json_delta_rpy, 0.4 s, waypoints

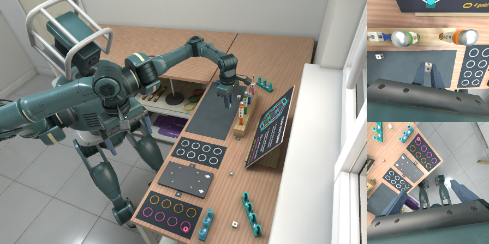R 416 -17 1101, 0 0 -100, 0 -100 0, 110. L 305 471 874, 4 -2 -100, 28 -96 3, 16. Base. Camera 955 -133 1638, -63 35 -69, 59 80 -13

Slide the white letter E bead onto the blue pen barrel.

{"right": {"position": {"x": 0.0, "y": -0.3, "z": -0.7}}, "left": {"position": {"x": 5.3, "y": 58.1, "z": 70.0}, "rotation": {"roll": -1.7, "pitch": -2.9, "yaw": 7.1}, "grip": 0.00}, "base": {"forward": 0.4, "left": 0.1, "turn_left": 0.0}}
